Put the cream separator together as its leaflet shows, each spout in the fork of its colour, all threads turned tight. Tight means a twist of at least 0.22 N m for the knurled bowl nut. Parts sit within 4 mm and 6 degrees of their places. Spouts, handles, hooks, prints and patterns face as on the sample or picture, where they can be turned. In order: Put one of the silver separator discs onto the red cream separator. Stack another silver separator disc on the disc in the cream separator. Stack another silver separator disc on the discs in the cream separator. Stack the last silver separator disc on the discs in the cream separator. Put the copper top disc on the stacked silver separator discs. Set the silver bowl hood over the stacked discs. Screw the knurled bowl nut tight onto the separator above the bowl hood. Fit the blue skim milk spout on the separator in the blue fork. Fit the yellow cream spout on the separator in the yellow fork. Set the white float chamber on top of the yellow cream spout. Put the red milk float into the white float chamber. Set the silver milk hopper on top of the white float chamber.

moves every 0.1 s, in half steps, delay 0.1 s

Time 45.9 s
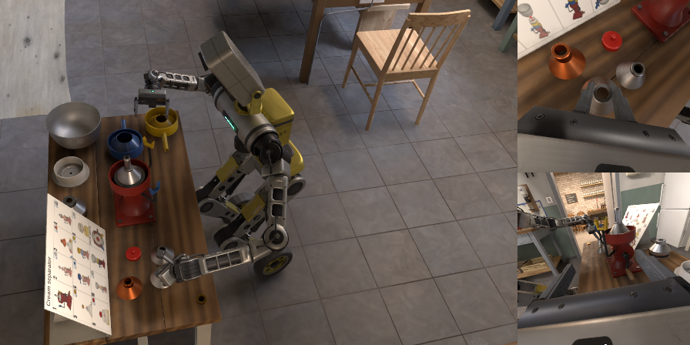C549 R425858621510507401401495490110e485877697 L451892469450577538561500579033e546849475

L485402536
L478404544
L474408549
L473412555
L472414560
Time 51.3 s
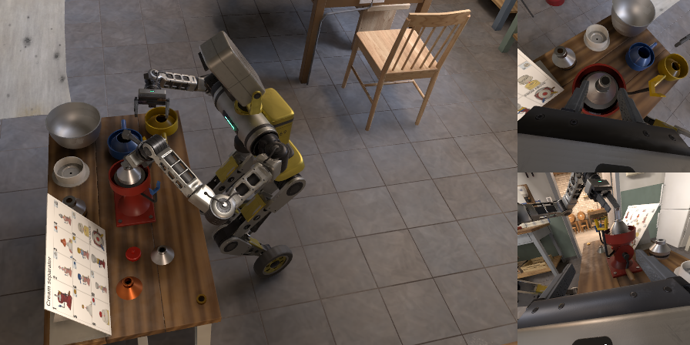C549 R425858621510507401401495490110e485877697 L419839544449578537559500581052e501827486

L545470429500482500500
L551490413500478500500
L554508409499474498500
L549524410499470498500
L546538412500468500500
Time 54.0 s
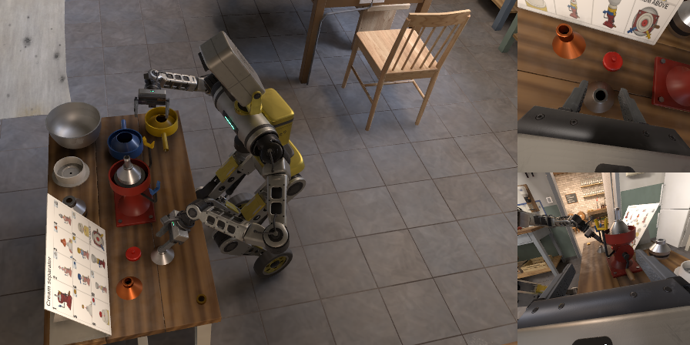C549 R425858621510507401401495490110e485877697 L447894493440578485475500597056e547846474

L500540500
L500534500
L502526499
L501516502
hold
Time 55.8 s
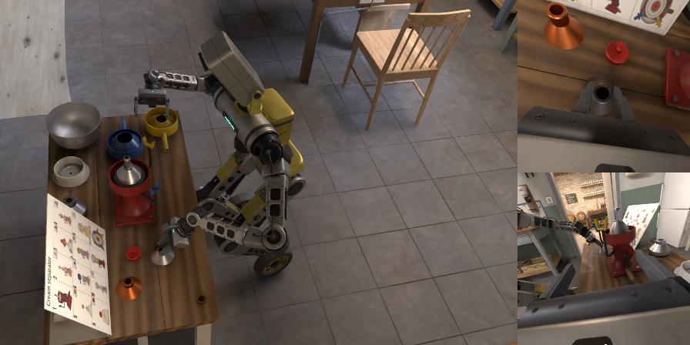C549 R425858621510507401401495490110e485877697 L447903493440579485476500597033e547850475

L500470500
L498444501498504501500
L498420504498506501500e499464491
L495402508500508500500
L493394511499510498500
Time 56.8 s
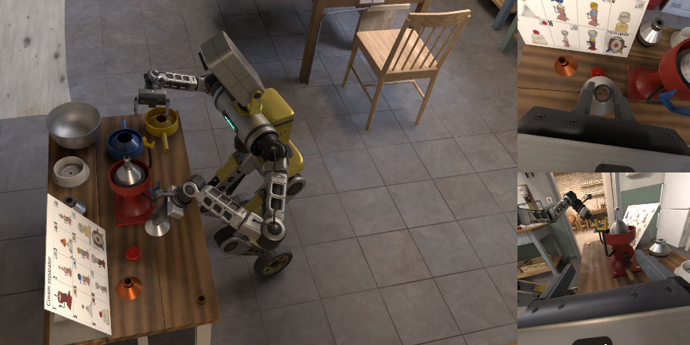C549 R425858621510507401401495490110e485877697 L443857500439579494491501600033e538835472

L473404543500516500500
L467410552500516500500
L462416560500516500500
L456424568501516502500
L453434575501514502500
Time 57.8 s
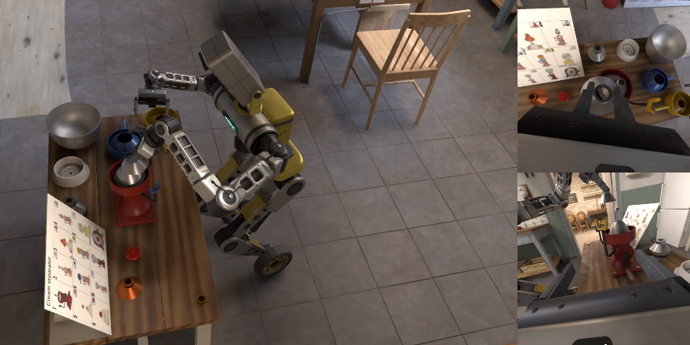C549 R425858621510507401401495490110e485877697 L419824539440579510517500599033e498816490

L460516563501506502500
L474520540501504502500
L487520520
L497512507500502500500
L499504503
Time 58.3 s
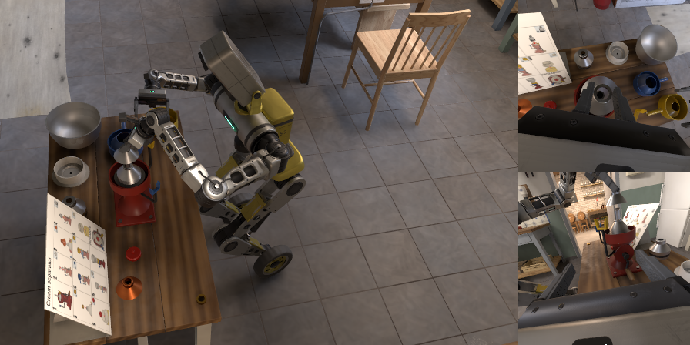C549 R425858621510507401401495490110e485877697 L413829549440579513521500598033e491817496

hold
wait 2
L502510499
L499524498
L499536498500498500500
L499540498497498499500
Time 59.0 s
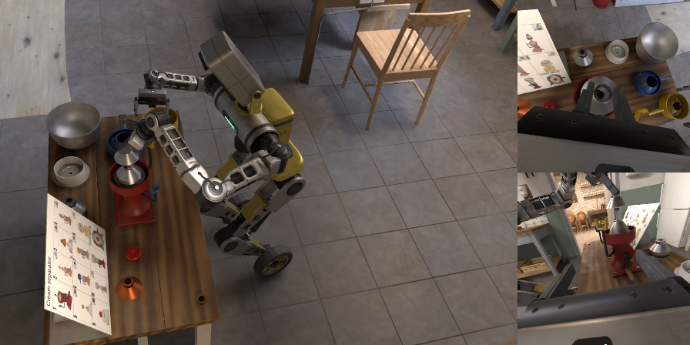C549 R425858621510507401401495490110e485877697 L413832549440579513521500598033e492819495

L500536500
L500530500500500500500
L500530500
L500532500
L500538500
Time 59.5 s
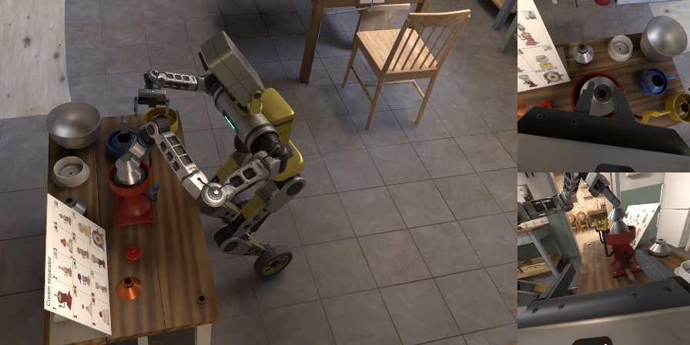C549 R425858621510507401401495490110e485877697 L413841549440579512520501598033e492824494

L500540500
L499534498
L500520500
L500508500
L500502500
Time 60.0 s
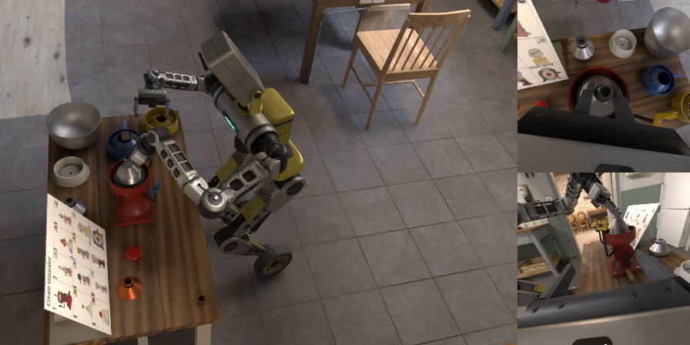C549 R425858621510507401401495490110e485877697 L413849549440579512520501598033e493828493

hold
hold
hold
L500502500500500500519
hold
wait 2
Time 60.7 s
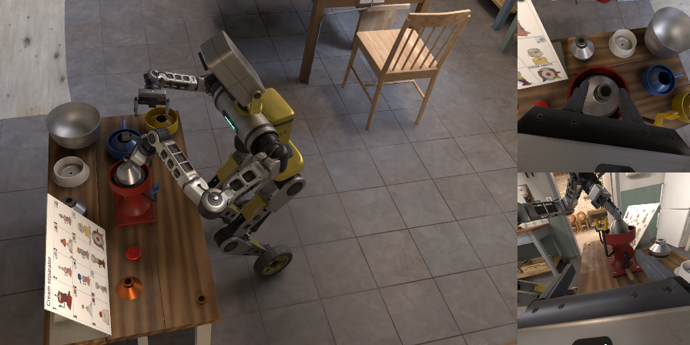C549 R425858621510507401401495490110e485877697 L413850549440579512520501598052e493828493

L502494499
L509482499
L518466498
L526452496
L531448490
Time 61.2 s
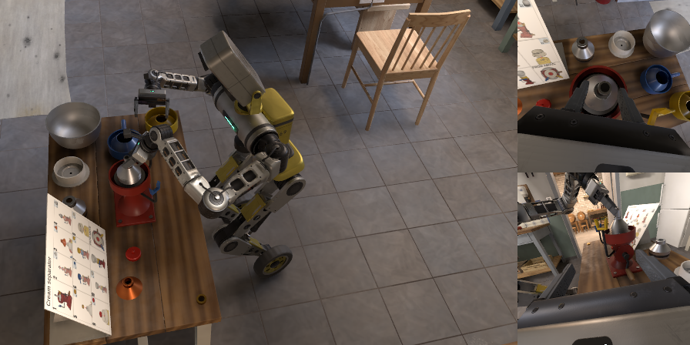C549 R425858621510507401401495490110e485877697 L415845548440579512520501598052e494826492

L529450482
L522470460
L515494434
L508518412501500502504
L503532404
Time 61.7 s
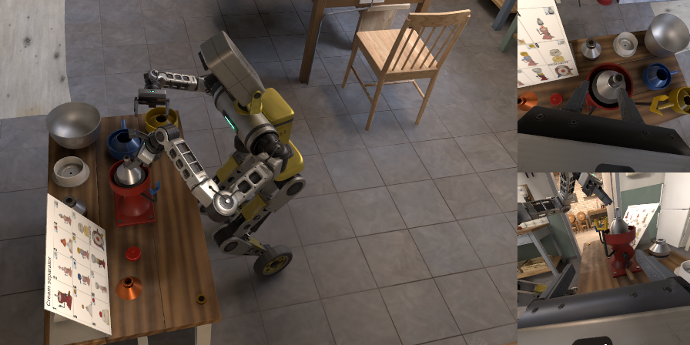C549 R425858621510507401401495490110e485877697 L421838534439579512520501598052e504824484

L502544402501500502500
L501548405501500502500
L501552405499500503500
L502552406500500504500
L501554407
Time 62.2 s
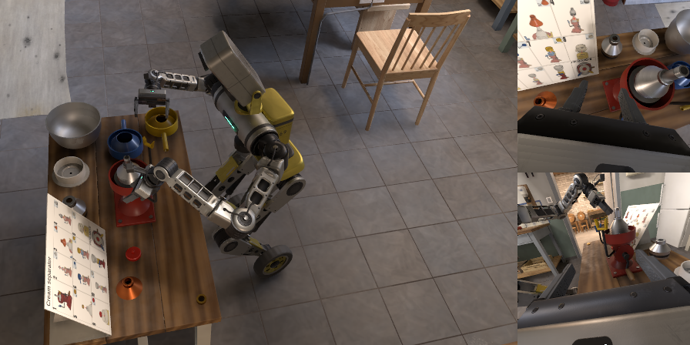C549 R425858621510507401401495490110e485877697 L422851508437577513520500598056e519834477

L501556407499500503500
L502558409499500503500
L503560411500498504500
L504560412
L503560411501500502500
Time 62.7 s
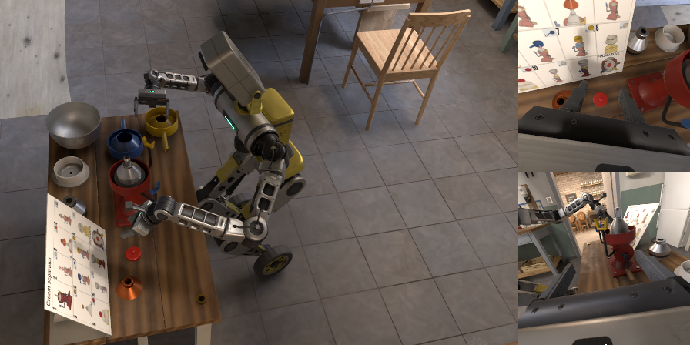C549 R425858621510507401401495490110e485877697 L422867483435575513520500598056e528841475

L502562413501500502500
L503566415499500503500
L502564425499500503500
L504560438499500503500
L502550458
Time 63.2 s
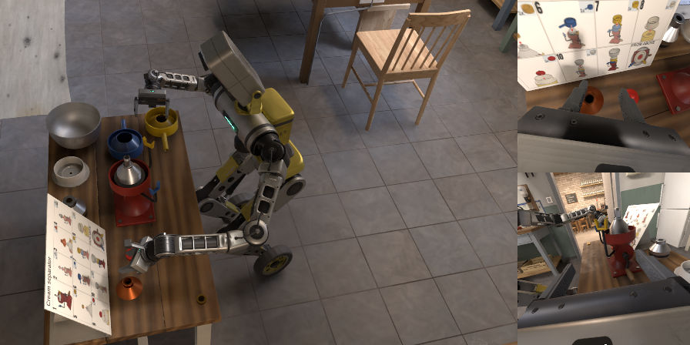C549 R425858621510507401401495490110e485877697 L423884462434574514520500598056e528847476

L501536478
L499520491
L501508497
L500502500
hold
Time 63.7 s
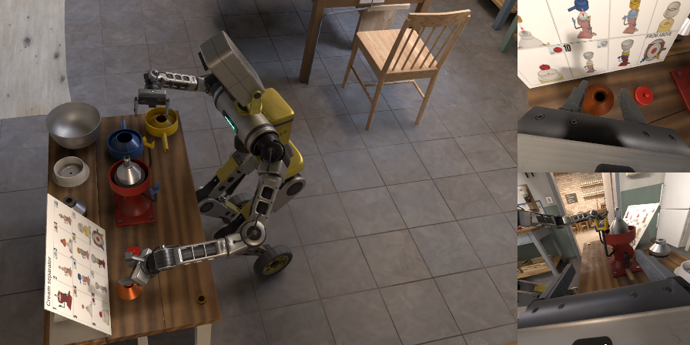C549 R425858621510507401401495490110e485877697 L423889459434574513520500598056e527849477

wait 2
L500508500
L499520498
L499534498501500502500
L500542500
L500540500
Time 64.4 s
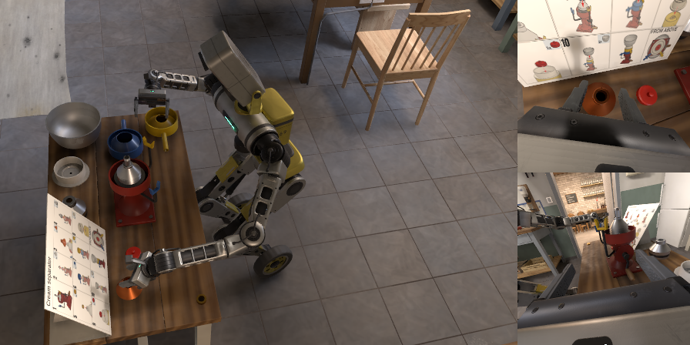C549 R425858621510507401401495490110e485877697 L423896459433573514520500598056e526852478

L500532500
L500522500
L500516500
L500508500
hold
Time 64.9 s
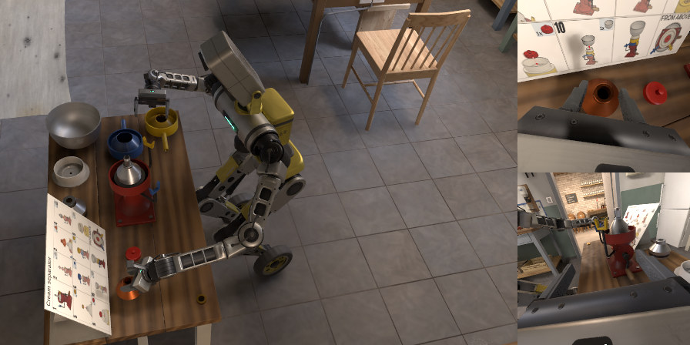C549 R425858621510507401401495490110e485877697 L423901459433573514520500598056e526854480

hold
L500500500
hold
hold
L500500500500500500471
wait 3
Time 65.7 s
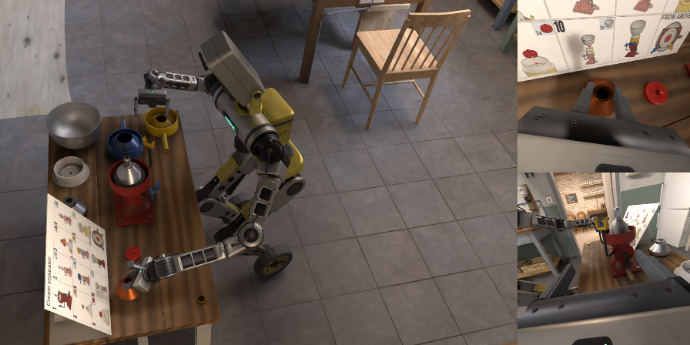C549 R425858621510507401401495490110e485877697 L423902459433573514520500598035e526854480

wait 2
R495498492500500500460 L500488500500500500490
R484498479503502501460 L500472500
R471496462506504501463 L498444501500502500500
R460492445509506499500 L499422506500504500500
R450490428512510500500 L499406510500506500500
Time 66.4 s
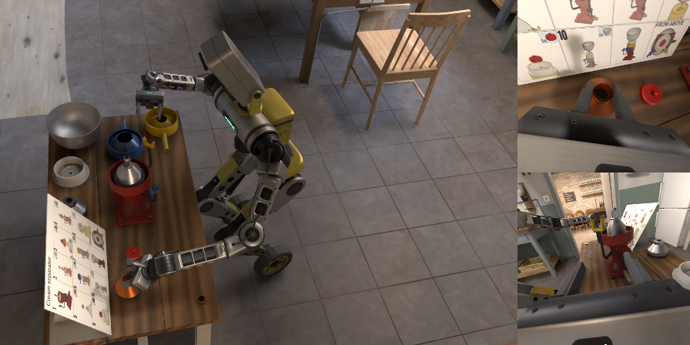C549 R421857614508510401400495492068e477875697 L423893459433573514521500598035e526850478

R441490419512510500500 L500400514500508500500
R439490415514512500500 L497396521500508500500
R438492416516514499500 L497396528500508500500
R439494418518516498500 L495400536502510499500e490456495
R438494421519516497500e412470454 L495406541502510499500
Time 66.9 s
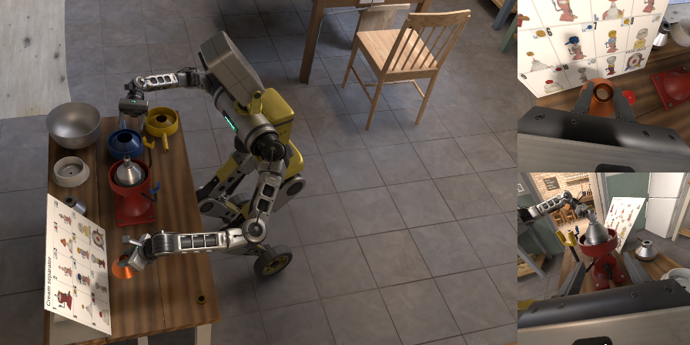C549 R405855592498523403400496501068e451864694 L422866465434573519528500596035e525839475

R439494423521518499500e419490433 L493410549500512500500
R440496420521518496500 L493414556500512500500
R437500419523518495500 L491418565501512502500
R436502417523518495500 L491422572501514502500
R438504416523520495500 L491430579500514500500
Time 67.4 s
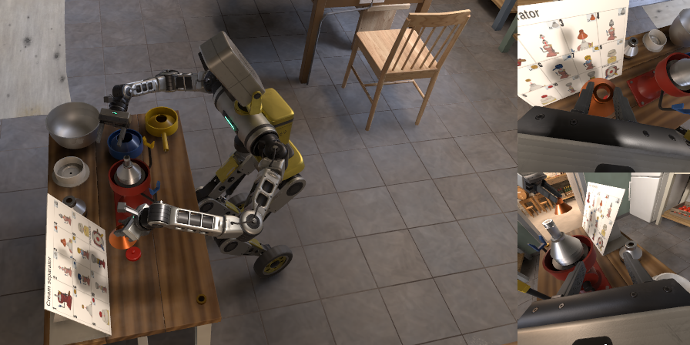C549 R388854571485542410401498515068e431861672 L420842480437573526538500592035e520829476

R439506415522520493500 L491436586500514500500
R439510415520518494500 L490444592500514500500
R439516415520516494500 L488452597500514500500
R441526419519514493500 L487462603500512500500
R443534420517514494500 L487470603501512502500
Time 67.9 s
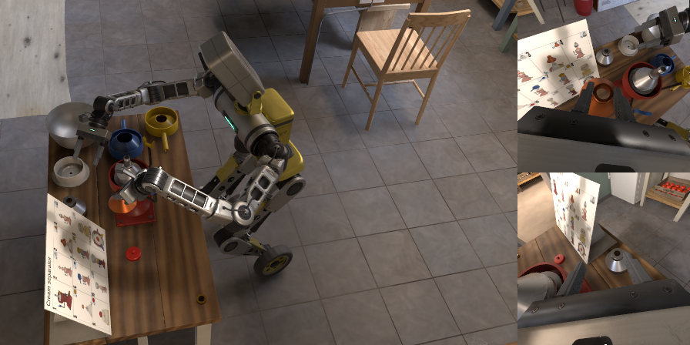C549 R371857548475559423405499530068e420853643 L418826505441573534550500587035e511823480

R448548426513514494500 L487478603503510501500
R457560435511512495500 L488486605502510499500
R468568454511508495500 L487494607500510500500
R481566474508506497500 L486500606500508500500
R493552488506506498500 L489508595500506500500
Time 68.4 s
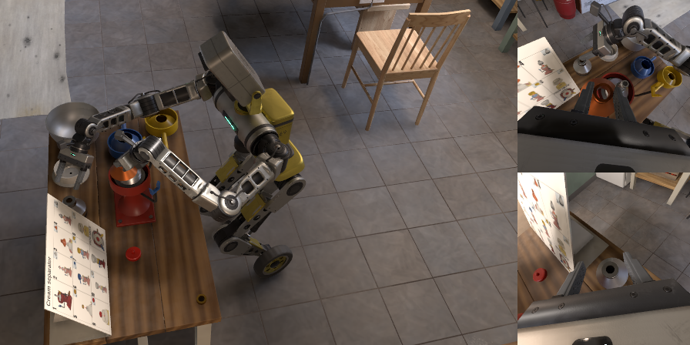C549 R359872532472569434408500539068e421848622 L414822534444573539558500582035e500819487

R498536497 L491514579500506500500
R499516498 L495518553
L497518528501502502500
R502500499 L499512510
hold
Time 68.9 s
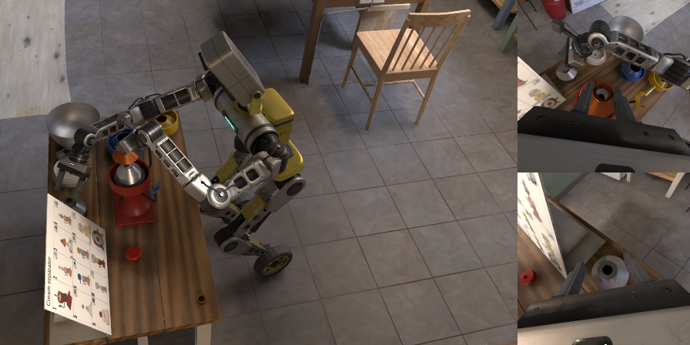C549 R359878532470571436409500541068e422850621 L413826549446573542561500580035e495821491

hold
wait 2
L500510500
L501522502499500498500
L501534502
L503540501
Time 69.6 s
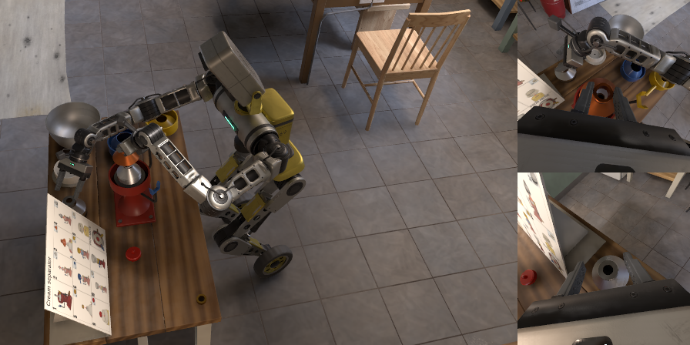C549 R359878532470571436409500541068e422850621 L413830549446573541561500580035e496823490

L503538501
L501532502
L500528500
L500526500
L500528500
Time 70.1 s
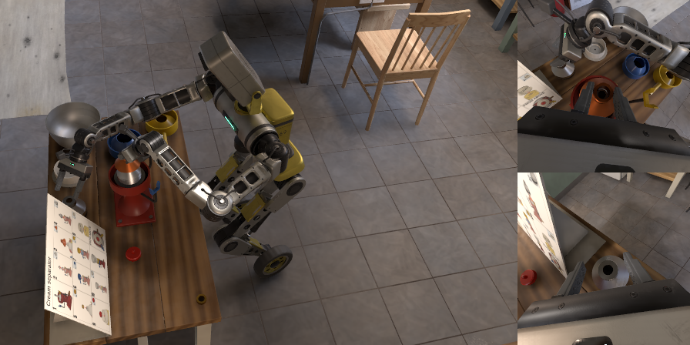C549 R359878532470571436409500541068e422850621 L413839550446573541561500580035e497828489

L500532500
L500528500
L500518500
L502508499
hold
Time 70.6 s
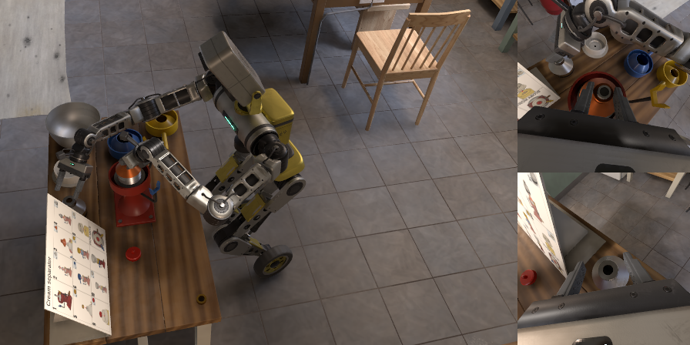C549 R359878532470571436409500541068e422850621 L413845550446573541561500580035e498831489

L500500500
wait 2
R500510500
R498520501
R498534501501500497500
R500542500
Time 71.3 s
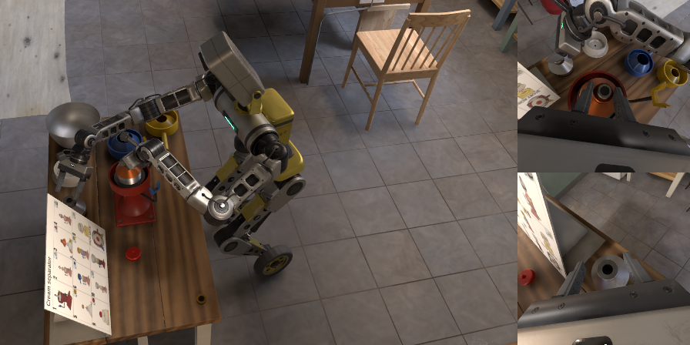C549 R358881532471571436409500541068e423851620 L413846550446573541561500580035e498831488

R500542500
R500532500
R500524500
R500516500
R500508500
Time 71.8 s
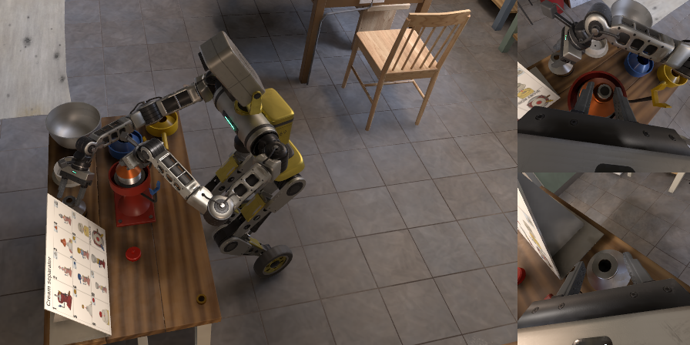C549 R359890532471571436409501541068e424853619 L413846550446573541561500580035e498831488

hold
hold
R500500500
hold
hold
R500500500500502500467
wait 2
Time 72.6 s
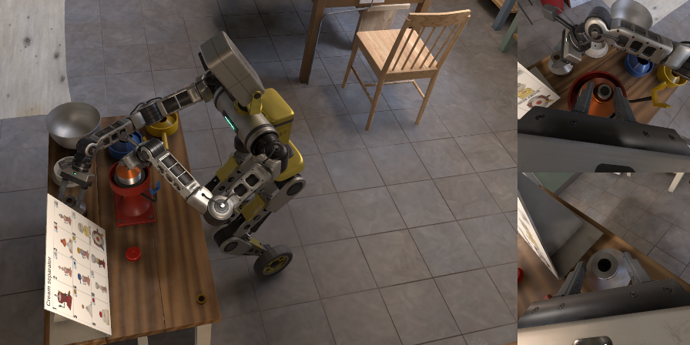C549 R359891532471571436409501542046e424854619 L413846550446573541561500580035e498831488

hold
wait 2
R500488500 L500500500500500500517
R500472500
R500444500
R503422501 L502498499
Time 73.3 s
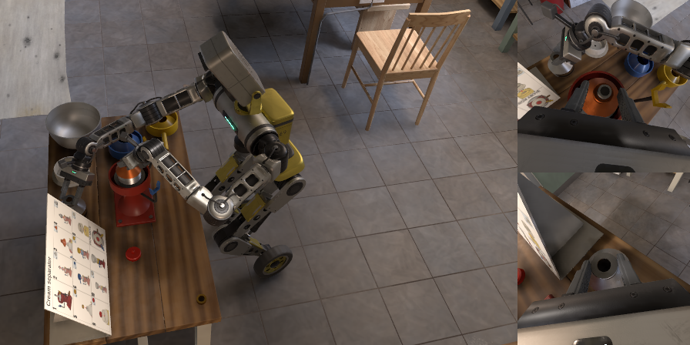C549 R359887532471571436409501542046e423852620 L413846550446573541561500580052e498831488

R506406501e490472506 L503488498
R510396501 L508474495
R514392503 L512454490
R518394505 L520440487
R523396507 L534442483499496498500
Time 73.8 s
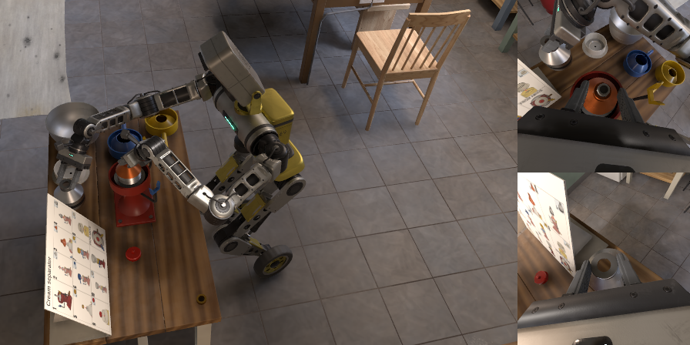C549 R361861532471571436409501542046e420842622 L415838548446573541561500580052e499827487

R528398506500498500500 L552448477499490498500
R534400509 L570448472500482500500
R540402510 L583448471500476500500
R546406513 L587446469500472500500
R555412515 L587444469499468498500e563452477
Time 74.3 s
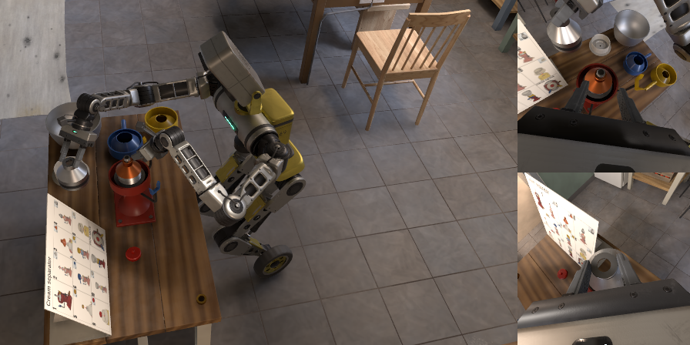C549 R370834535471571436409500542046e418830623 L433824541441574532548500588052e512819480

R567420519 L585440470499466498500e559448484
R575428521 L585440470499468498500
R582442524 L584444468499472498500
R589456524e498496511 L582450469499474498500
R595472527e498504511 L576466473499480498500
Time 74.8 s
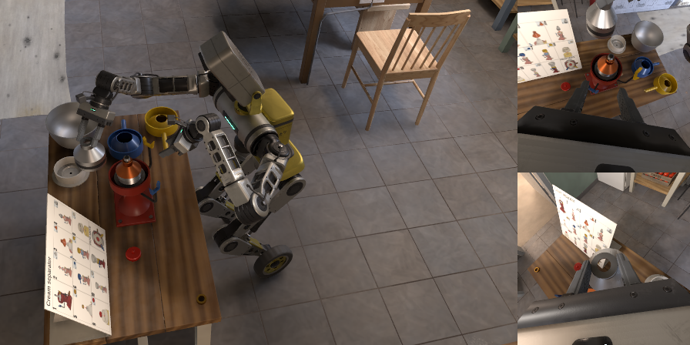C549 R390814540471571436409500542046e417825627 L456808532434574513520501598052e528807476

R597488526e497510514 L563486479502488499500
R586506524e496514509 L539504487502492499500
R568518518500498500500 L517514494
R544522513 L503512498499498498500
R520520506
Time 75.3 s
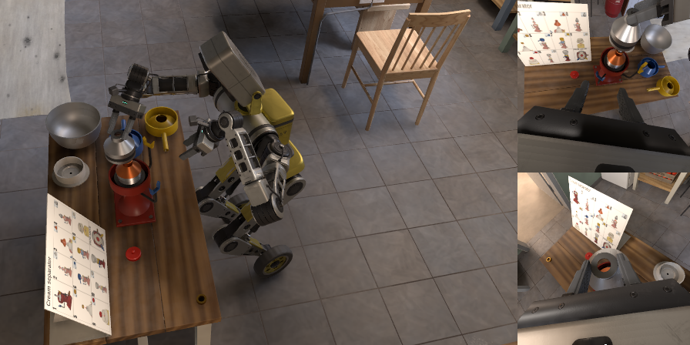C549 R412814547471571436409500541046e416829630 L467807528433574507511500599052e536808475

R508512502
hold
hold
R499500498
hold
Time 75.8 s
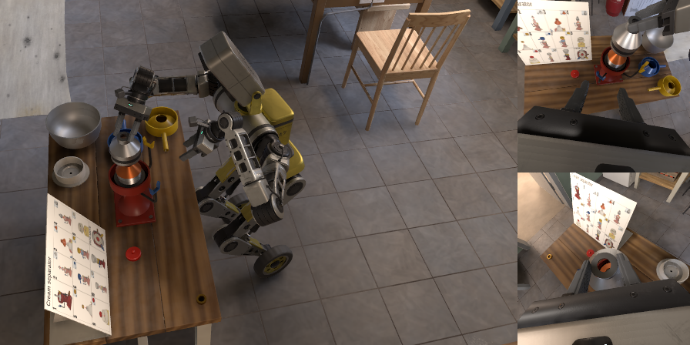C549 R414816547471571436409500541046e416830630 L467807528434575507511500599052e536808475

R500500500
hold
hold
R500510500
R500522500
R500538500502500499500
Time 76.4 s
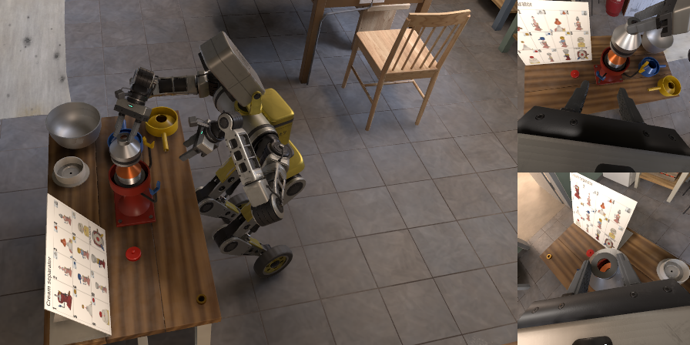C549 R414819547471571436409500541046e416831631 L467807528434575507511500599052e536808475

R500548500503502498500
R500550500503502498500
R500546500
R500542500
R500538500
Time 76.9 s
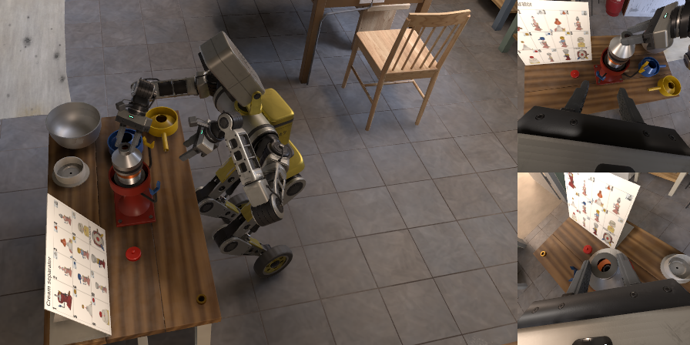C549 R414832547472572437409501542046e417839634 L467807528434575507511500599052e536808475

R500530500
R501524502
R501526502
R500532500
R500530500
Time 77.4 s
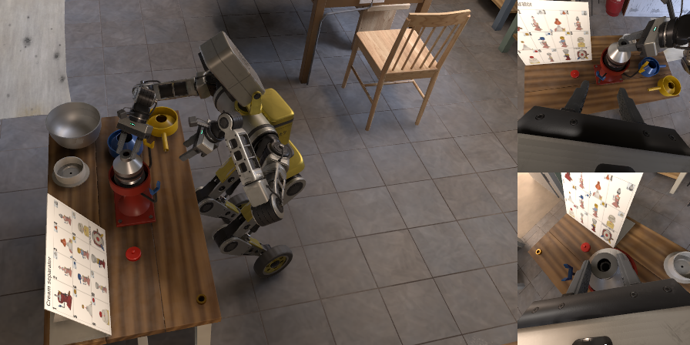C549 R414840547472572437409501542046e418844637 L467807528434575507511500599052e536808475

R500522500
R500516500
R500514500
R500510500
hold
